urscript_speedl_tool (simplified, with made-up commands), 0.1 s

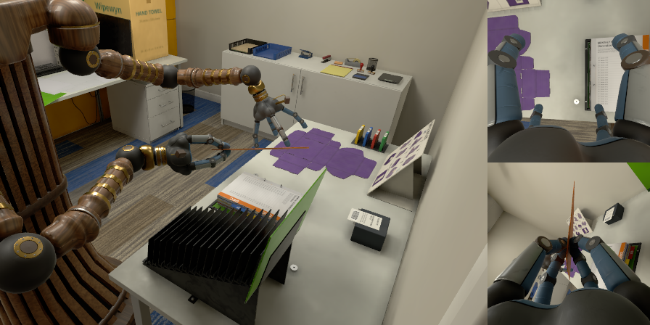R -30 531 928, 96 -2 27, -5 97 24, 1, tips 0 -10 179, 11 1 178, 1 11 178, -10 0 178. L 193 657 1276, 50 84 -19, 11 -28 -95, 195, tips 0 110 179, 110 0 179, 0 -110 179, -110 0 179. Base. Camera 896, 3 53 85, 100 -6 0

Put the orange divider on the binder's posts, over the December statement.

right: speedl(in_tool([-0.105, 0.213, -0.009, 0.19, 0.53, 0.49]), a=5)
right: rq_move(255)
right: set_thumb([0.000, 0.000, 0.000])
right: set_index([0.000, 0.000, 0.000])
right: set_middle([0.000, 0.000, 0.000])
right: set_ring([0.000, 0.000, 0.000])
left: speedl(in_tool([0.000, 0.000, 0.000, 0.00, 0.00, 0.00]), a=5)
left: rq_move(0)
left: set_thumb([0.000, 0.000, 0.000])
left: set_index([0.000, 0.000, 0.000])
left: set_middle([0.000, 0.000, 0.000])
left: set_ring([0.000, 0.000, 0.000])
set_base([0.000, 0.000, 0.00])
